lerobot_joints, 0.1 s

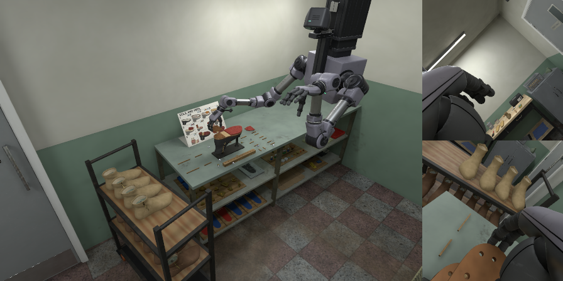R joints 25 22 72 34 -64 -23, 605 -414 253, 1 1 -100, 97 25 1, 69, tips 15 3 125, 24 87 126, 5 88 125, -12 43 56, -28 39 51. L joints 44 12 138 1 -105 0, 514 339 734, 63 20 -75, -77 -1 -64, 96, tips 15 12 123, 26 -105 124, 5 -106 125, -16 -106 122, -40 -102 103. Torso joints 718. Base. Camera 1170 1197 1232, -26 -80 -54, -94 33 -3
{"right_j1.pos": 25.3, "right_j2.pos": 21.6, "right_j3.pos": 72.2, "right_j4.pos": 33.9, "right_j5.pos": -63.8, "right_j6.pos": -23.2, "right_grip.pos": 72, "right_thumb_x.pos": 14.9, "right_thumb_y.pos": 3.3, "right_thumb_z.pos": 124.6, "right_index_x.pos": 24.1, "right_index_y.pos": 86.6, "right_index_z.pos": 125.5, "right_middle_x.pos": 5.0, "right_middle_y.pos": 87.6, "right_middle_z.pos": 125.3, "right_ring_x.pos": -11.8, "right_ring_y.pos": 42.7, "right_ring_z.pos": 55.9, "right_little_x.pos": -27.6, "right_little_y.pos": 39.5, "right_little_z.pos": 50.8, "left_j1.pos": 43.9, "left_j2.pos": 12.3, "left_j3.pos": 138.0, "left_j4.pos": 0.5, "left_j5.pos": -105.1, "left_j6.pos": 0.3, "left_grip.pos": 100, "left_thumb_x.pos": 15.0, "left_thumb_y.pos": 12.0, "left_thumb_z.pos": 123.1, "left_index_x.pos": 25.9, "left_index_y.pos": -105.4, "left_index_z.pos": 124.4, "left_middle_x.pos": 5.0, "left_middle_y.pos": -106.2, "left_middle_z.pos": 125.3, "left_ring_x.pos": -16.1, "left_ring_y.pos": -106.3, "left_ring_z.pos": 121.7, "left_little_x.pos": -39.7, "left_little_y.pos": -102.0, "left_little_z.pos": 103.2, "t1.pos": 718.5, "forward.pos": 0.0, "left.pos": 0.0, "turn_left.pos": 0.0}

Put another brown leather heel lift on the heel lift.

{"right_j1.pos": 24.0, "right_j2.pos": 21.3, "right_j3.pos": 72.9, "right_j4.pos": 33.8, "right_j5.pos": -63.1, "right_j6.pos": -23.0, "right_grip.pos": 57, "right_thumb_x.pos": 15.9, "right_thumb_y.pos": 25.1, "right_thumb_z.pos": 123.5, "right_index_x.pos": 23.2, "right_index_y.pos": 75.4, "right_index_z.pos": 125.3, "right_middle_x.pos": 5.0, "right_middle_y.pos": 76.6, "right_middle_z.pos": 123.7, "right_ring_x.pos": -11.6, "right_ring_y.pos": 42.3, "right_ring_z.pos": 56.1, "right_little_x.pos": -27.3, "right_little_y.pos": 39.1, "right_little_z.pos": 51.6, "left_j1.pos": 43.9, "left_j2.pos": 12.3, "left_j3.pos": 138.0, "left_j4.pos": 0.6, "left_j5.pos": -105.1, "left_j6.pos": 0.3, "left_grip.pos": 100, "left_thumb_x.pos": 15.0, "left_thumb_y.pos": 12.0, "left_thumb_z.pos": 123.1, "left_index_x.pos": 25.9, "left_index_y.pos": -105.4, "left_index_z.pos": 124.4, "left_middle_x.pos": 5.0, "left_middle_y.pos": -106.2, "left_middle_z.pos": 125.3, "left_ring_x.pos": -16.1, "left_ring_y.pos": -106.3, "left_ring_z.pos": 121.7, "left_little_x.pos": -39.7, "left_little_y.pos": -102.0, "left_little_z.pos": 103.2, "t1.pos": 718.5, "forward.pos": 0.0, "left.pos": 0.0, "turn_left.pos": 0.0}
